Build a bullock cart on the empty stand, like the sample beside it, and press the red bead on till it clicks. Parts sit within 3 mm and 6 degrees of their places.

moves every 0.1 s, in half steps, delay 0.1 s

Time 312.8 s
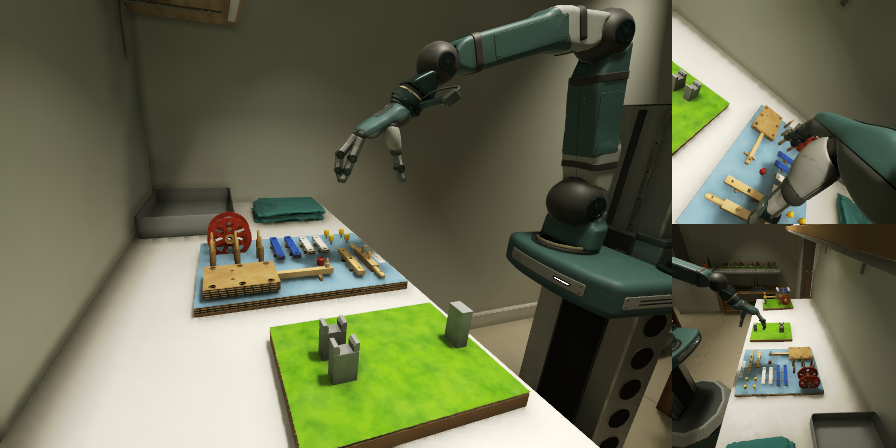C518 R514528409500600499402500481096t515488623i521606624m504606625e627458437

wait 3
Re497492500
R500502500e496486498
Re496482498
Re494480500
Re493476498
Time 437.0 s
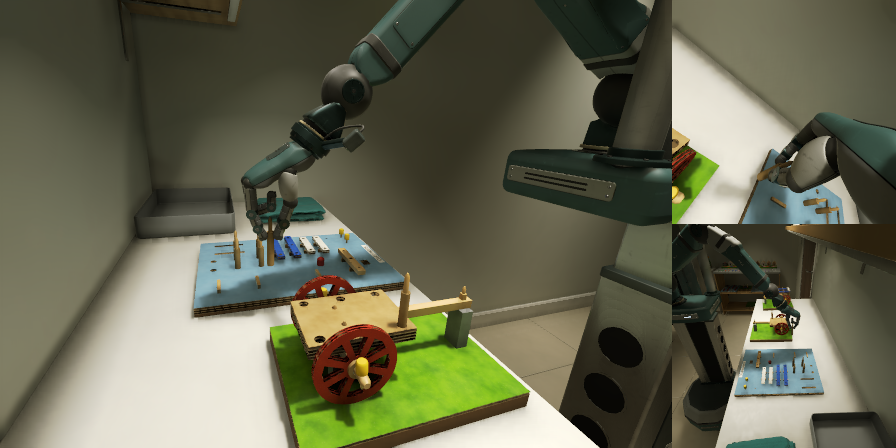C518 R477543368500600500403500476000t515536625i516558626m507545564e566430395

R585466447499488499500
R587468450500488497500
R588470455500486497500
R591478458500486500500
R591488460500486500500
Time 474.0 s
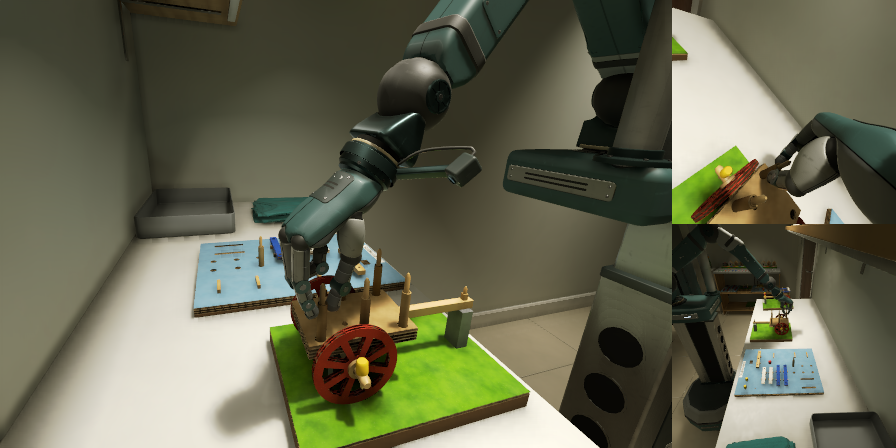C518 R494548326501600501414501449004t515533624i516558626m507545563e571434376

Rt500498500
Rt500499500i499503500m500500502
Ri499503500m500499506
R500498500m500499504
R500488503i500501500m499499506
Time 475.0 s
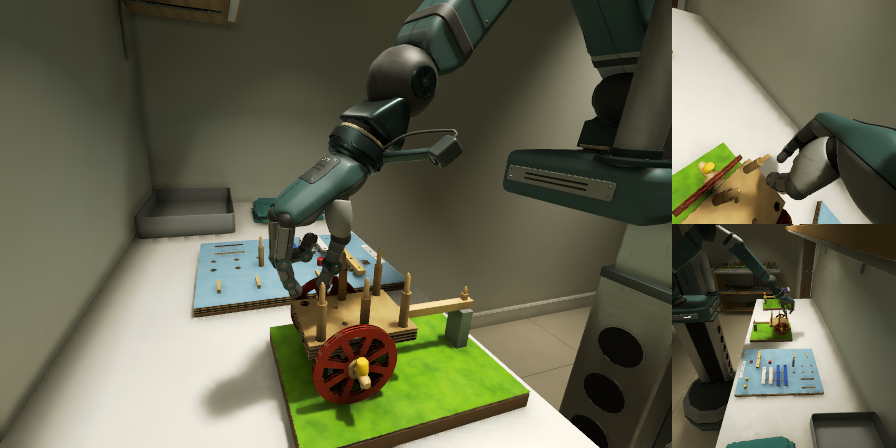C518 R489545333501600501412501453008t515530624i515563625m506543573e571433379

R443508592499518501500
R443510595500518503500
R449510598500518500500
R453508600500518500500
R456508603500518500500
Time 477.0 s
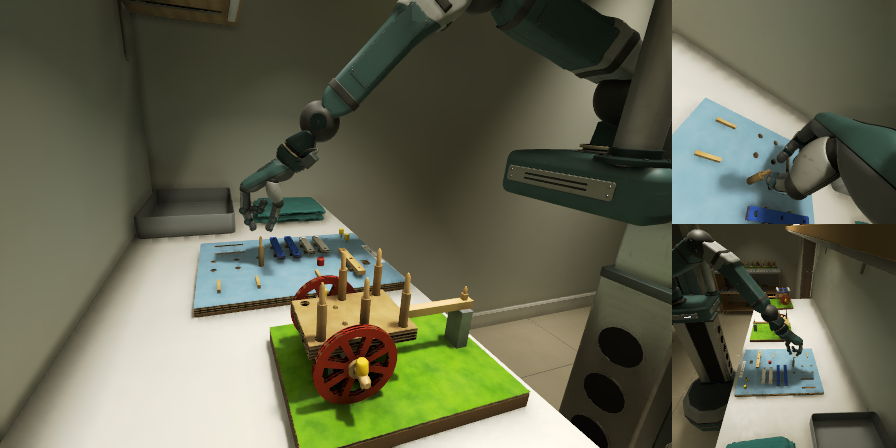C518 R460556413500600500400500503008t515530624i515563625m506543574e555445413

R501500499
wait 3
R500510500499502499500
R500522500
R500534500
R499538501
R500536500
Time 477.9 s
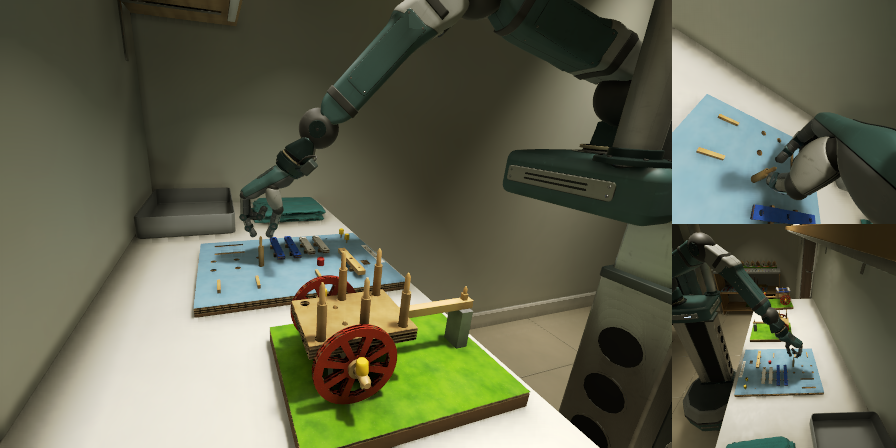C518 R460560412501600500400501504008t515530624i515563625m506543574e553448413

R500528500
R501518499
R500510500
R500508500
R501506501
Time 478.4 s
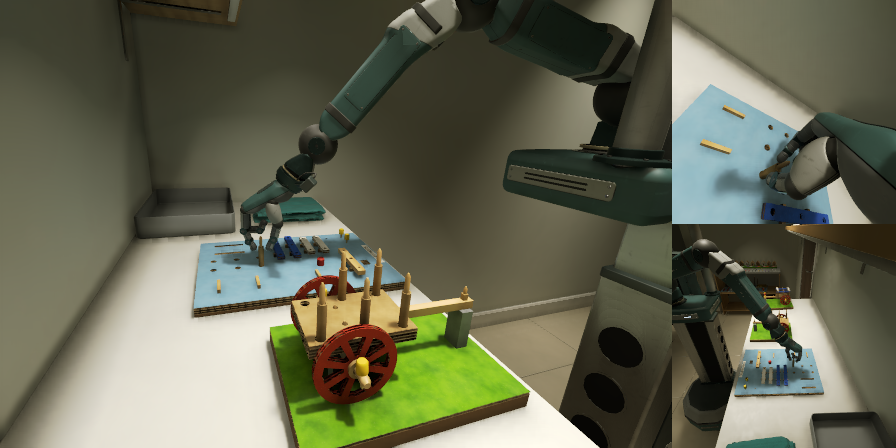C518 R460567412501600500400501504008t515530624i515563625m506543574e551452413

hold
R500500500
hold
hold
Rt500503500i500496500
hold
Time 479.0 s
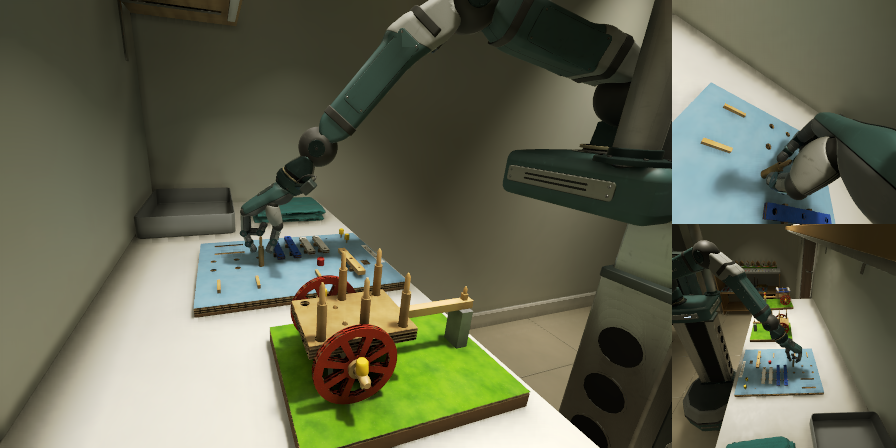C518 R460568412501600500400501504008t515531624i515563625m506543574e551453413

Rt500503500i500495500
Rt500503500i501495500
Ri501495500
Rt500499500i500498499
Rt500504499i500495498m500500498
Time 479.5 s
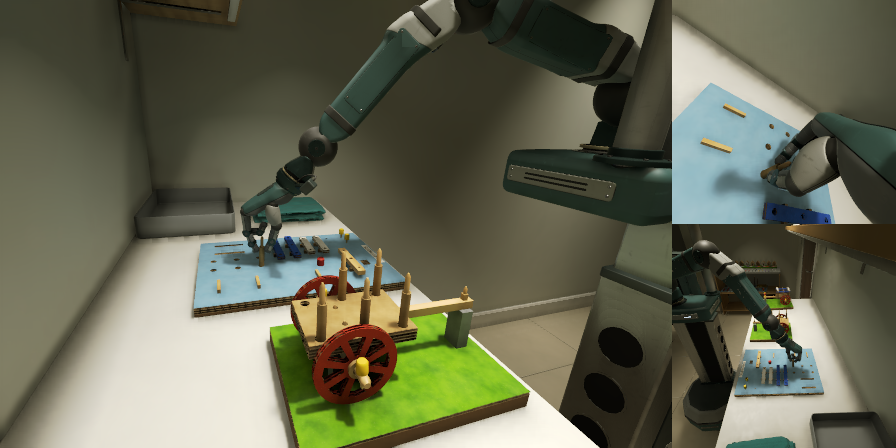C518 R460568412501600500400501504002t515533624i516558626m506543574e551453413

Rt501506498i501494498m500500497
Rt501508498m500500497
R500496500m500500497
R500492500i501494498m500500497
R501482501m500500497
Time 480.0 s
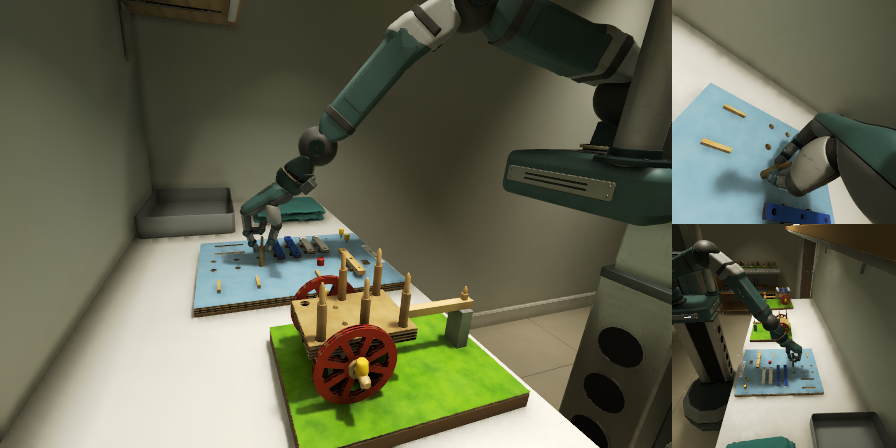C518 R460567412501600500400501504001t515534624i516557625m506544570e551452413

R501474499i501493497m500500497
R503462486500498500500t501507498i501493498m500500497
R507454466500494500500m500500497
R513454440500490500500
R519456417500486500500m500500497
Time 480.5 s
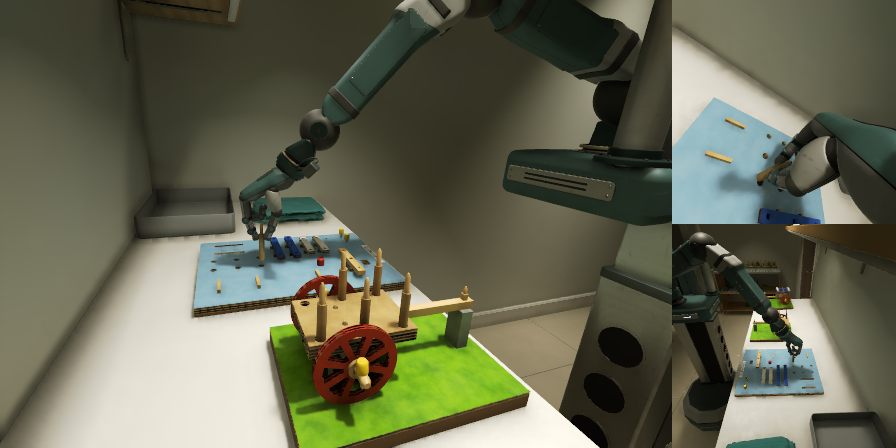C518 R461559408500600500400500501001t515534624i516557626m506544566e553447412

R524462408500484500500
R529468404500484500500
R531472401500482500500m500501499
R534472401500482500500
R537474404499482499500
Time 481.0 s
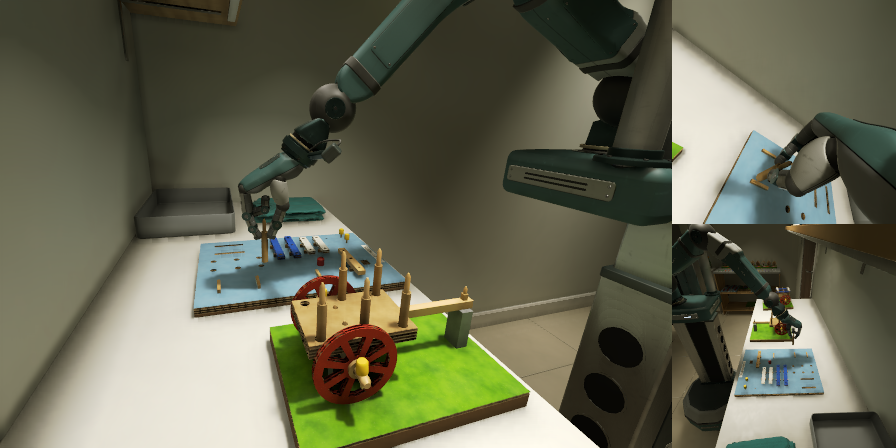C518 R467550384500600500401500486001t516534624i516557626m506544563e559438402

R540474404499484499500
R543472404499482499500
R547472406500482500500
R550472409500482500500
R554476413500482500500
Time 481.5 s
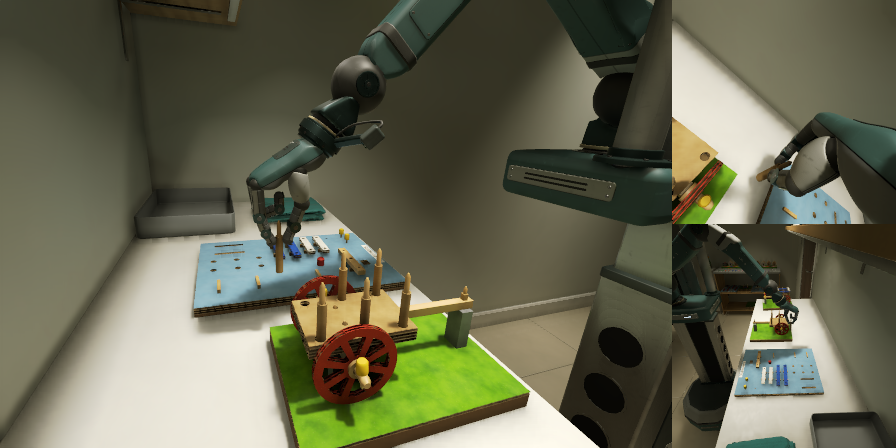C518 R480542357500600500405500469002t516534624i516557626m506545563e568430391

R547480424500486500500
R540490440499488499500
R526504460
R514516479500496500500
R506516492500498500500
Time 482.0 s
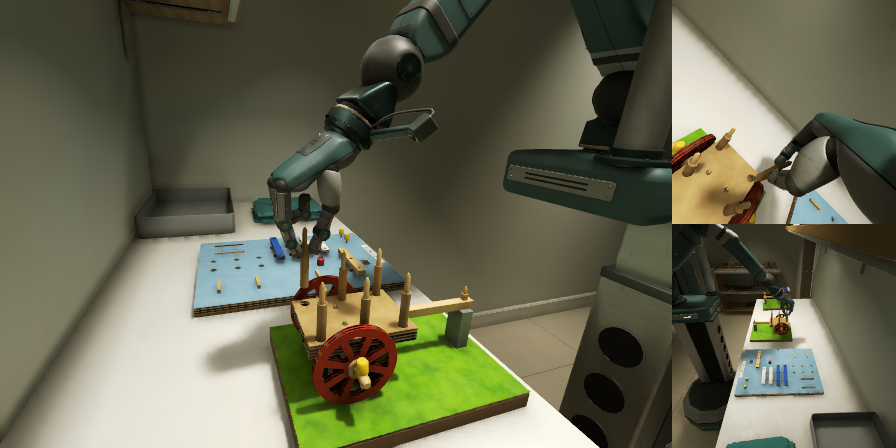C518 R488541344500600500408500460002t516534624i516557626m506545563e572428386

R503510497
hold
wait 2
R499502499
R499506496501498501500
R500510497
